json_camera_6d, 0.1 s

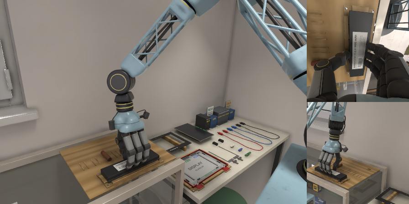R -83 201 737, 9 98 18, 62 9 -78, 43, tips 0 -35 175, 30 32 178, 0 32 178, -30 32 178. Camera 465, 1 -95 -31
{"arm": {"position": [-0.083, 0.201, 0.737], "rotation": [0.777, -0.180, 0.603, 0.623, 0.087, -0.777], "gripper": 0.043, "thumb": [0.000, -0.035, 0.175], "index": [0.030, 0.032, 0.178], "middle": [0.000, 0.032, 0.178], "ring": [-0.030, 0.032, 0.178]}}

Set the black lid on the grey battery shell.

{"arm": {"position": [-0.083, 0.202, 0.737], "rotation": [0.778, -0.179, 0.603, 0.623, 0.090, -0.777], "gripper": 0.043, "thumb": [0.000, -0.035, 0.175], "index": [0.030, 0.033, 0.178], "middle": [0.000, 0.032, 0.179], "ring": [-0.030, 0.032, 0.178]}}
